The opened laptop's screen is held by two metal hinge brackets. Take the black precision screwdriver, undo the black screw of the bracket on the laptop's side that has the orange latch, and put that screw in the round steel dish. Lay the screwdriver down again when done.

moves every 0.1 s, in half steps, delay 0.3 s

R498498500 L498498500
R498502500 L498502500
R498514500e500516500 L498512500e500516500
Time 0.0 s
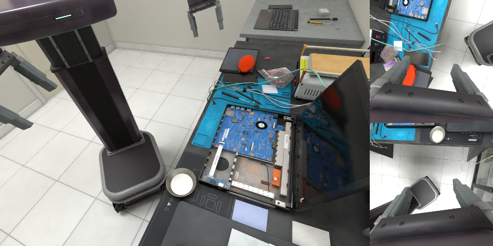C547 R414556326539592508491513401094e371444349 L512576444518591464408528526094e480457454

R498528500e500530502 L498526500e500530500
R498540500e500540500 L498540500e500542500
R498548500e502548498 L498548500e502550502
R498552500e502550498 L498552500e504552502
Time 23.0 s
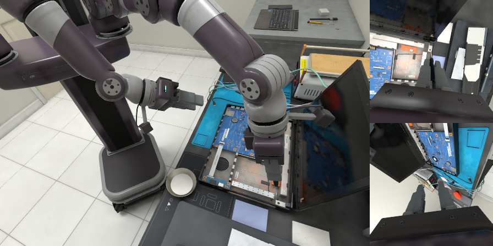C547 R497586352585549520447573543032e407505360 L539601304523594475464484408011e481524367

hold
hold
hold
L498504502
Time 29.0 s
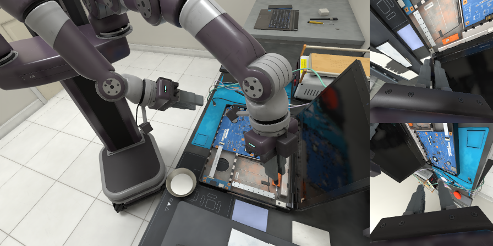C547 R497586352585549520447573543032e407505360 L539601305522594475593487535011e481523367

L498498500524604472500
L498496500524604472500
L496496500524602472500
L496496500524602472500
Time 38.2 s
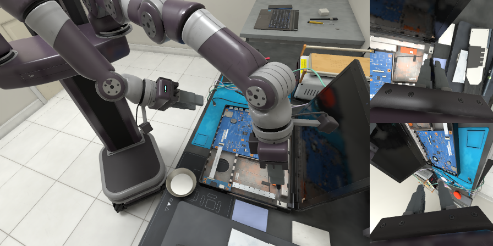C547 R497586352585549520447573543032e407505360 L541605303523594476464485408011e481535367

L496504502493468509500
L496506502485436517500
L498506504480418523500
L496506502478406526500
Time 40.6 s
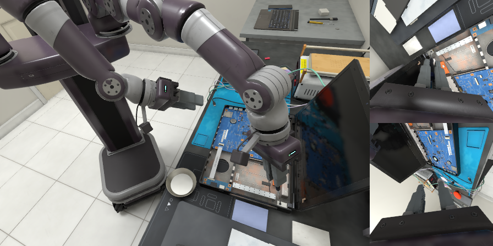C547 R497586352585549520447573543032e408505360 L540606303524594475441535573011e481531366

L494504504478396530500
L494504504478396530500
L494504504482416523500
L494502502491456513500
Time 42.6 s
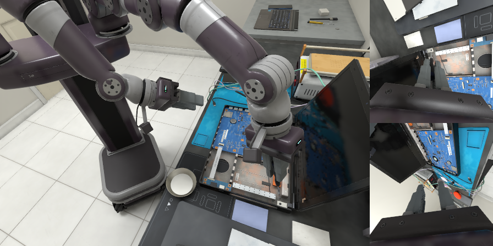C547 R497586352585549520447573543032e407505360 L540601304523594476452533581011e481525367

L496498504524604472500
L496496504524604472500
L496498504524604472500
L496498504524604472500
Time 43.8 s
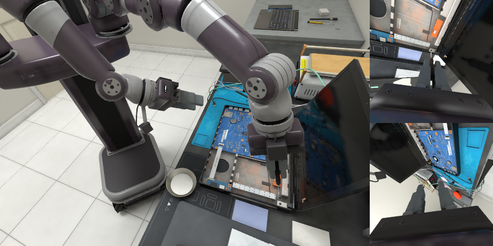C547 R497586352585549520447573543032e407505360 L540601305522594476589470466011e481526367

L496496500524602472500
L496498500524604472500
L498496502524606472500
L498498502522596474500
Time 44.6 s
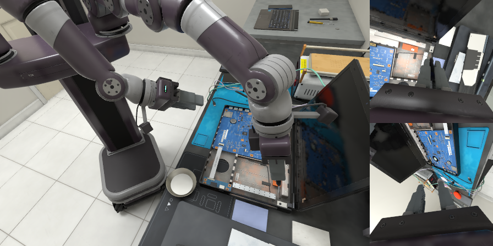C547 R497586352585549520447573543032e407505360 L540602304523594476465485407011e481527367

hold
hold
L496504500
L498510498
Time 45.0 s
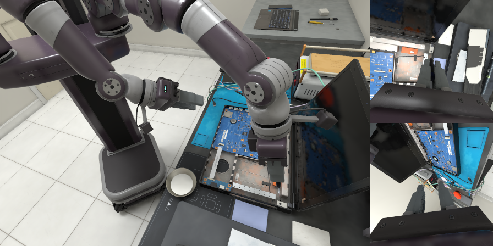C547 R497586352585549520447573543032e407505360 L541603304524594474464484408011e481526367

L498512498
L498508500
L496506502
L494506504498492502500
L494506504491456513500
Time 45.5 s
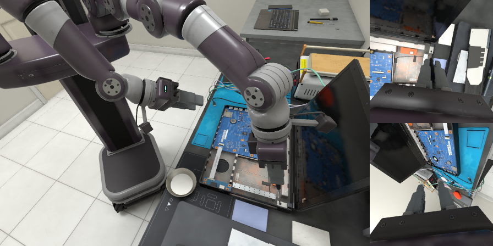C547 R497586352585549520447573543032e407505360 L541605303524594475464484408011e481530367

L492506507482418523500
L495506508476402530500
L495504508476398532500
L493506509476396532500
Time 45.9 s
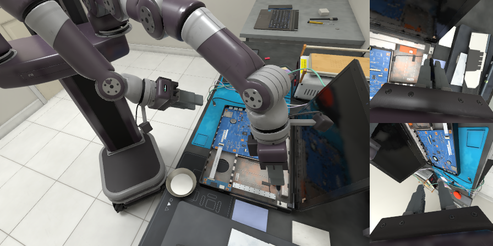C547 R497586352585549520447573543032e407505360 L541606303524594474486477404011e481530367

L491506509476396530500
L491506509476394532500
L491506509476396532500
L491504509476396532500
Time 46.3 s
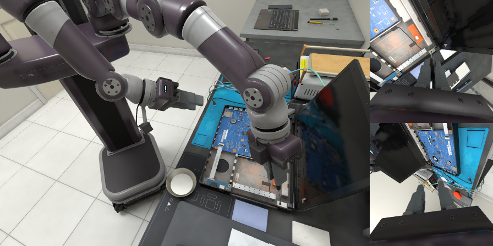C547 R497586352585549520447573543032e407505360 L541606304524593473561464429011e481528367

L490504507478396532500
L492504505478396534500
L492504507476396532500
L490504505476396530500
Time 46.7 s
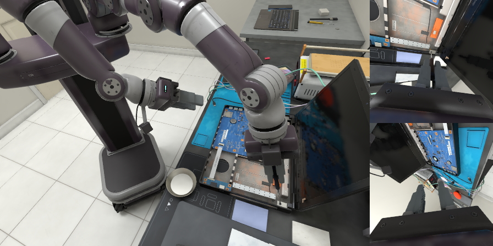C547 R497586352585549520447573543032e407505360 L540606304525593473597474501011e481527367

L492504505476396532500
L494504506474396532500
L495504508474398530500
L494504506476396530500
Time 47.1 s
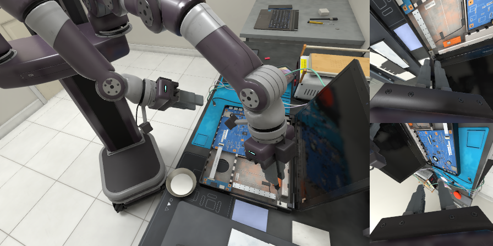C547 R497586352585549520447573543032e407505360 L540606304525593474569502573011e481527367

L496502504478394532500
L496502504478396532500
L494504506478396530500
L494504506478394530500
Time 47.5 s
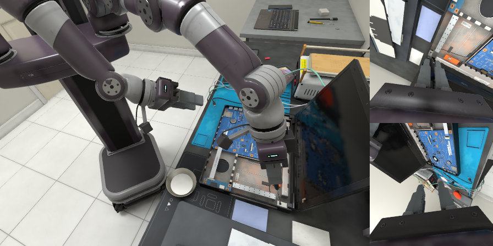C547 R497586352585549520447573543032e407505360 L540606304524593473506526596011e481527367

L495504508478394530500
L495504508478396530500
L495504508478394532500
L495504508478396532500
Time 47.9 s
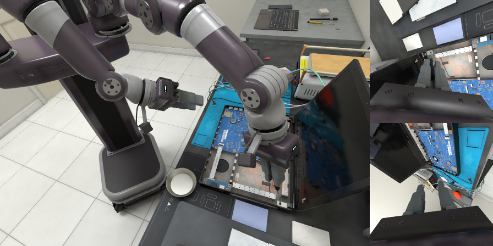C547 R497586352585549520447573543032e407505360 L540606303524593473426535557011e481528367

L495504508480404529500
L494504506487440519500
L496502502497476508500
L496500502
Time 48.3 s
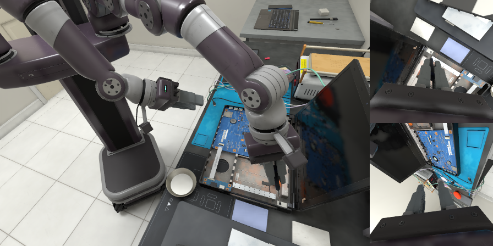C547 R497586352585549520447573543032e407505360 L540606304524593473404520481011e481528367

hold
hold
L493480509
L489464513502508498500
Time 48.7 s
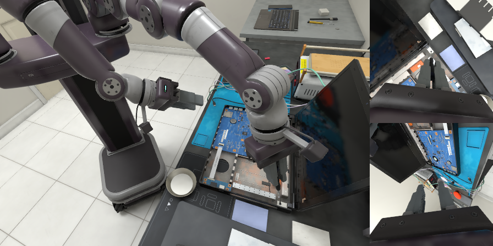C547 R497586352585549520447573543032e407505360 L540606304524594474408513463011e481530367

L491468511511544489500
R496498500498500500500 L492484505523582478500
R498508494488494501500 L496496500526600472500
R499516486476488502500 L498498500524602472500
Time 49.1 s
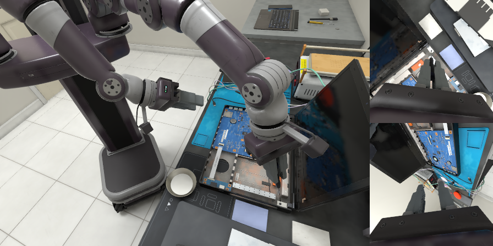C547 R497586352585549520447573543032e407505360 L540601305524594474406516470011e481522367

R499518482470486502500 L498498502524602472500
R497518484470486504500 L496496502526602472500
R499518484470486504500 L496496502526604472500
R499518482470488502500 L498496502524604472500
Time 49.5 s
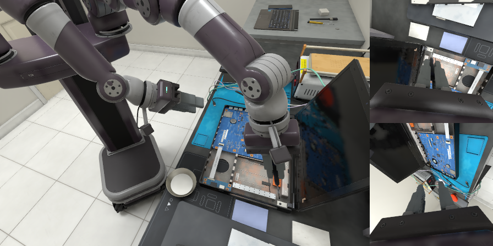C547 R497589350583553519444577531032e408507359 L539601305524594475416533544011e481522367

R499518482470488502500 L498498504524602472500
R497516482470486504500 L496496502526602472500
R499516482470486504500 L494496500526602470500
R499518482472488504503 L496498502524602472500
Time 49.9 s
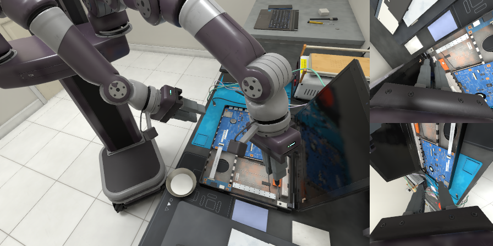C547 R498594346580559514440580507032e409510358 L540601305523594474481530593011e481523367

R497518482472488502500 L496496502526604472500
R497518484470486502508 L496496502526604470500
R499518484470486504500 L496496502526604470500
R499516482470488504508 L496498502526602472500
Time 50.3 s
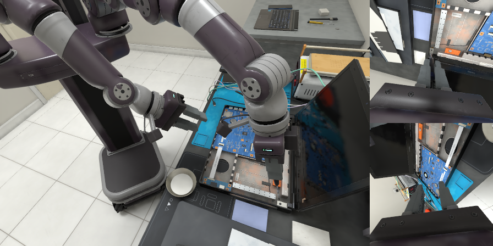C547 R498597342577563510438577486035e409512358 L539601305523594475549511587011e481522367

R499516482470488502500 L496498504524602472500
R499516482470486502508 L498496502524602472500
R499516482470486504500 L498496500526602472500
R499516480470488504508 L494498502526602470500
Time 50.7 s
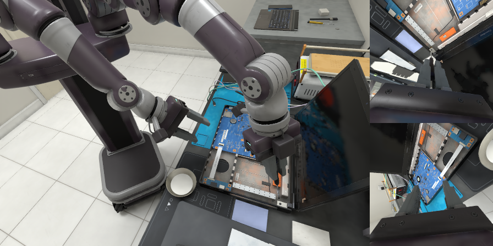C547 R498602338574567502439569460051e410516358 L539601305523594475597480516011e481522367

R499516482470488502500 L496498502524604470500
R497516482470486502509 L498496502524604472500
R499516482470486502500 L498496502526604472500
R499516480472488502508 L496498502526602470500
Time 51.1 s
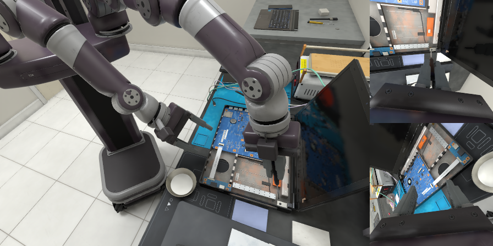C547 R499606333572569495442555440067e410521358 L539601305524594475573465440011e481522367

R499516482472488504500 L496498502524602470500
R499516482470488504508 L492494501524596474500
R499514482470486502500 L476488506519564489500
R499514482470486502500 L457480511514532501500
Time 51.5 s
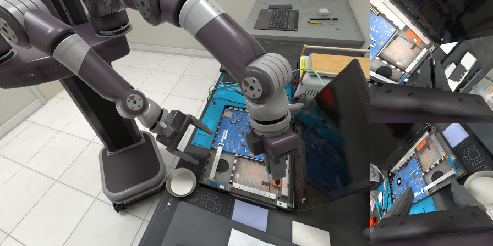C547 R499610329571569487448539424084e409527359 L539601305524594475501474403011e481522367

R499514480470486502500 L451476511513516507500
R499514482470488502500 L455476509513510509500
R499514482472488502500 L462482507511508507500
R499512486476490502500 L472488506506506506500
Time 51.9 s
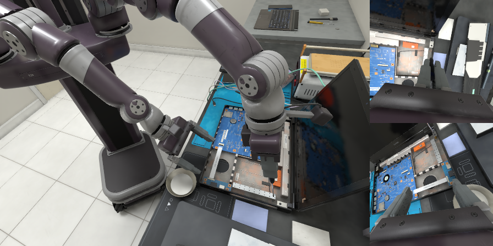C547 R499614325571567480457519412092e407535360 L534598306520596478459488409011e478516367

R499506492486494501500 L484492505
hold
hold
hold
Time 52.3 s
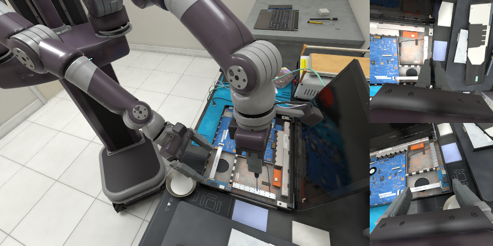C547 R500618321571565473464501407092e405542361 L527595307514598483455491411011e477513366

R496512496
R497526490
R505528490 L496496500502500500500
R514524493
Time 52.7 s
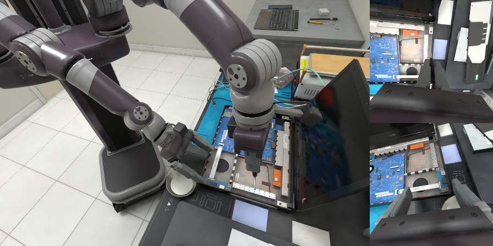C547 R500619320572564473464500407092e405544361 L527595307514598483455491411011e477513366

R514516497
R508508499
R502502500
hold
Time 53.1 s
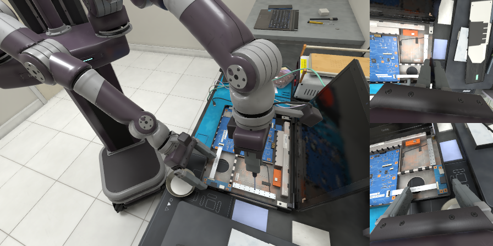C547 R502625318571565473464500407092e408549359 L527595307514598484455492411011e477514366

R498498502
hold
hold
hold
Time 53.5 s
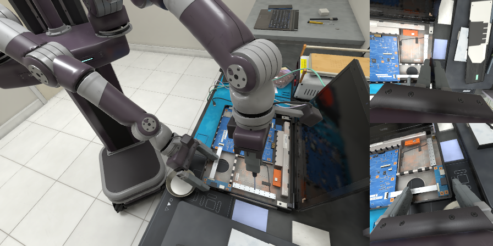C547 R503625318572564473464500407092e409550359 L527595307514598484455492411011e477514366

hold
R494496502
hold
R494496502
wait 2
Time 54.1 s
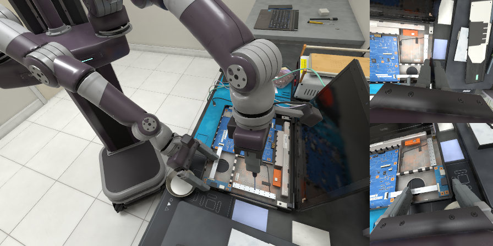C547 R503625318572564473464500407092e409550359 L527595307514598484455492411011e477514366

hold
R497498508
R497498514
R497498520
R496500524
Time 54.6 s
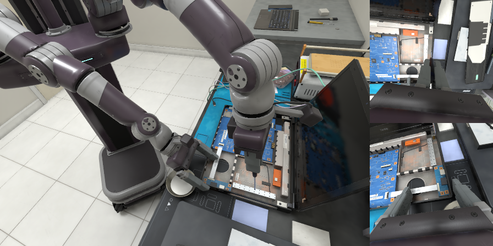C547 R503625318572564473464500407092e409550359 L527595307514598484455492411011e477514366

R496500530
R498500534 L498498502
R498500536
R494500532
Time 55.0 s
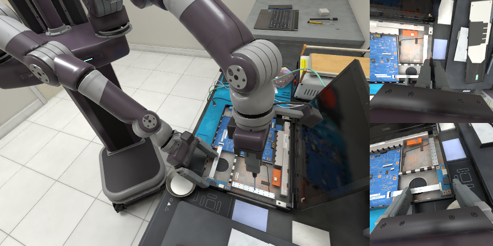C547 R503625321571564472463500407093e408550362 L527595307514598484455492411011e477514366

R494502530
R494502528
R498504526
hold
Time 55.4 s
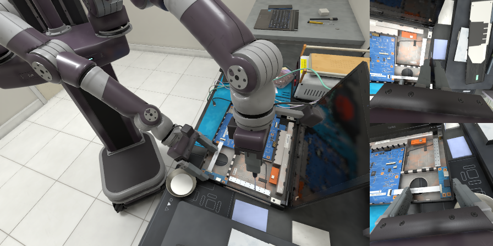C547 R503625326571564471463500407093e407551365 L527596307514598484455492411011e477514366

R501502520
hold
hold
hold
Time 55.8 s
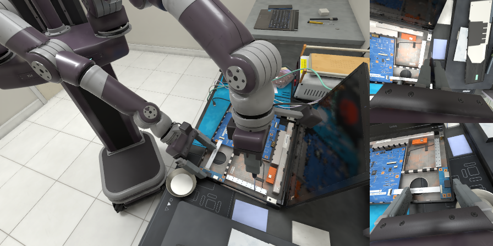C547 R502625327571564471462500408094e406551366 L527595306514598484455492411011e477514366

hold
hold
R503502518
hold
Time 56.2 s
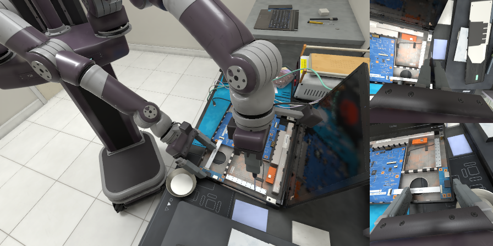C547 R502625327571564471462500408094e406551366 L527595306514598484455492411011e477514366

hold
L498496504
R501502520
R498502524
R492502531500492500500e499494508 Le500508500
R488500531492492503500e503482512 Le500510498
R486496529484494505500
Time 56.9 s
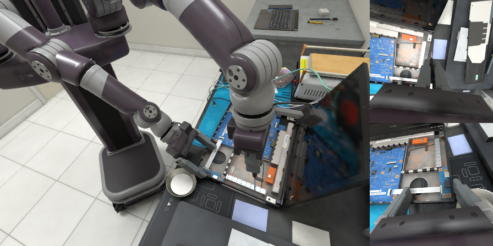C547 R502625328571564470462500408094e406551366 L527595306514598484455492411011e477514366

R484496525482494507500
R479500521485494509500
R479502515489496509503
R473506514492496507500e491498509 L496496502
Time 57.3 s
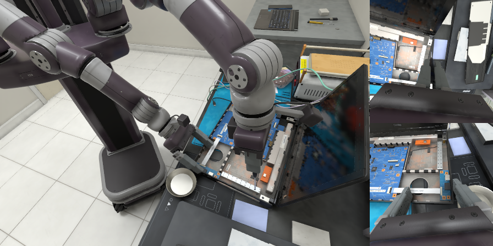C547 R500623332569563464463489408091e407544369 L527595307514598484455492411011e477514366

R475508516496494506500e488506505 Le502506500
Le502496500
hold
R484512507
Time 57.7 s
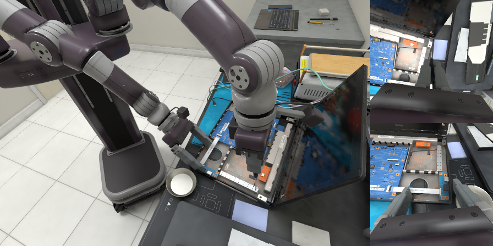C547 R499621332568561459462482409094e407542371 L528596307514598484455492411011e477514366

L496498500
hold
hold
hold
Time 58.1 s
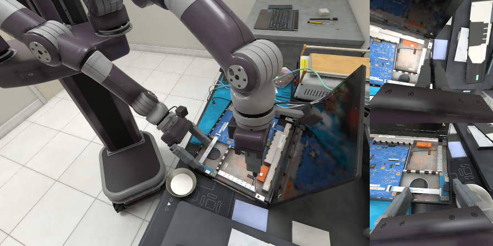C547 R498621333568561460462482409094e407542371 L527596307514598484455492411011e477514366

R488494505
R492476503
R486456507502496504500
R483446509508502499500 L496496502
R483456513520508499500 L504508504
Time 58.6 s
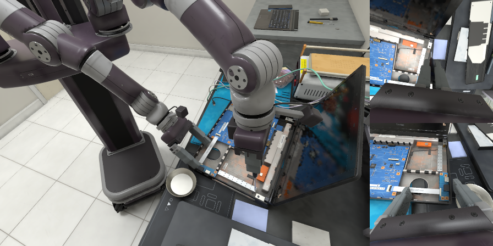C547 R498621333567563461463482409094e407539371 L527596307514598484455492411011e477514366

R491468515528512496500 L514520503
R495474512532514494500 L512526503498500498500
R497478512534516496491 L506522502
R497478512534516496500 L502514502
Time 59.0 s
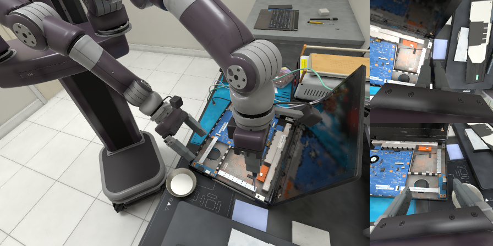C547 R495611335567566465460491409094e405529371 L528597307514598484455492411011e478517366

R497480512534516494492 L500510502
R497482512534516494500
R497484514534514494491
R499482514534514494500
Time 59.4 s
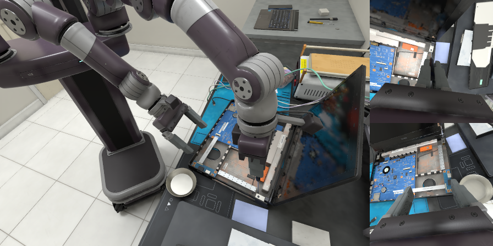C547 R495607338566570474450516415077e404523370 L530602307514598484455492411011e479521366

R497484514534516494492
R497482512532516494500
R499482512532514494491
R499482514534514494500
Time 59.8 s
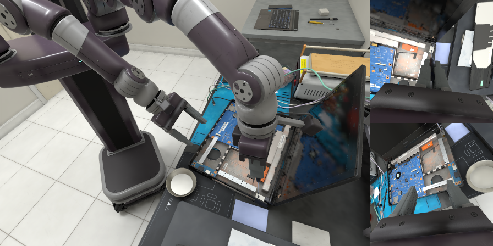C547 R495604341567572485442539428060e404519368 L530602307515598483455492411011e479521366

R499482514534514494491
R499482512534514496500
R499482512532516496492
R499482514532516494500
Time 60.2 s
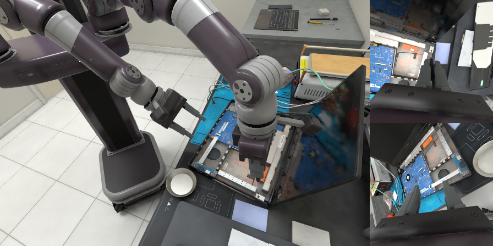C547 R495600343570571494437558448042e403516366 L530602307515598483455492411011e479521366

R499482514534514494500
R499482512534514494500
R499482512532514494500
R499480512532516494500
